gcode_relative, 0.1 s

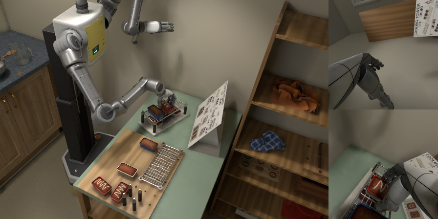R 558 -2 130, 0 0 -100, 52 85 0, 64, tips 12 11 134, 25 91 136, 6 90 136, -12 91 132. L 456 231 515, 31 88 -37, -92 18 -35, 104, tips 9 10 133, 25 -112 135, 6 -113 135, -11 -113 131. Camera 836 -1297 1245, -16 74 -66, 96 27 7

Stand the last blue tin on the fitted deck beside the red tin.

T1 G91 G1 X-0.4 Y-0.1 Z6.5 A0.0 B0.0 C0.0 S63.2
